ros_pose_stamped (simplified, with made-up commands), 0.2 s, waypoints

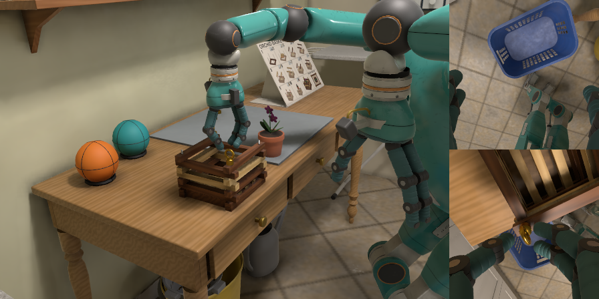R 552 102 174, 1 -1 -100, -79 -61 0, 20, tips 0 -19 146, 12 18 147, -12 18 147. L 310 423 219, 0 0 -100, 56 -83 0, 126, tips 0 75 145, 12 -74 147, -12 -74 147. Base. Camera 477 954 514, 9 -92 -39, -100 -7 -5
right_pose: {position: {x: 0.5516, y: 0.1022, z: 0.1742}, orientation: {x: 0.896, y: -0.443, z: 0.007, w: 0.003}}
right_gripper: {position: 0.0201}
right_thumb: {thumb_x: 0.0000, thumb_y: -0.0193, thumb_z: 0.1456}
right_index: {index_x: 0.0115, index_y: 0.0181, index_z: 0.1467}
right_middle: {middle_x: -0.0115, middle_y: 0.0178, middle_z: 0.1471}
left_pose: {position: {x: 0.3100, y: 0.4234, z: 0.2190}, orientation: {x: 0.956, y: 0.293, z: 0.000, w: 0.002}}
left_gripper: {position: 0.1261}
left_thumb: {thumb_x: 0.0000, thumb_y: 0.0751, thumb_z: 0.1454}
left_index: {index_x: 0.0115, index_y: -0.0740, index_z: 0.1466}
left_middle: {middle_x: -0.0115, middle_y: -0.0740, middle_z: 0.1466}
base: {forward: 0.0000, left: 0.0000, turn_left: 0.000}

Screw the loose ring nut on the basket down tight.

right_pose: {position: {x: 0.5516, y: 0.1022, z: 0.1622}, orientation: {x: 0.896, y: -0.445, z: 0.007, w: 0.003}}
right_gripper: {position: 0.0141}
right_thumb: {thumb_x: 0.0000, thumb_y: -0.0153, thumb_z: 0.1445}
right_index: {index_x: 0.0115, index_y: 0.0151, index_z: 0.1457}
right_middle: {middle_x: -0.0115, middle_y: 0.0138, middle_z: 0.1461}
left_pose: {position: {x: 0.3100, y: 0.4236, z: 0.2188}, orientation: {x: 0.956, y: 0.293, z: 0.000, w: 0.003}}
